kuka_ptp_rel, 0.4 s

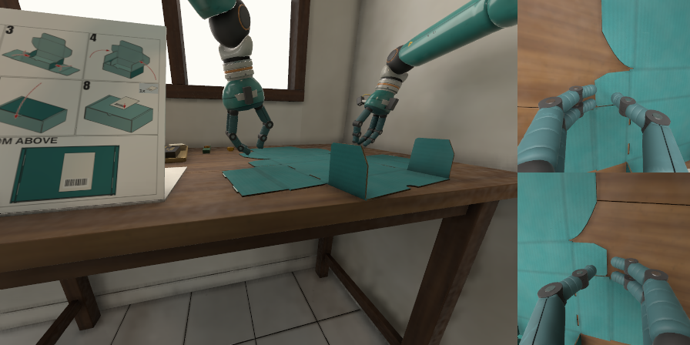R joints 119 83 -104 45 -48 78 -113, 619 -524 52, 18 26 -95, 11 -96 -24, 20, tips 0 -19 146, 12 18 147, -12 18 146. L joints 154 14 -132 65 -29 45 -36, 591 -148 51, 21 -23 -95, 1 -97 23, 20, tips 0 19 145, 12 -18 146, -12 -18 146. Torso joints 336. Base. Head -18 16. Camera 178 -29 103, 91 -30 -28, -31 -95 0

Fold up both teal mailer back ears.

R: PTP_REL {A1 -3.22, A2 -0.37, A3 0.35, A4 2.28, A5 0.86, A6 -3.79, A7 -0.39}
R: GRIP(20.5)
L: PTP_REL {A1 -3.82, A2 0.20, A3 2.27, A4 0.92, A5 -6.84, A6 -2.06, A7 4.86}
L: GRIP(21.0)
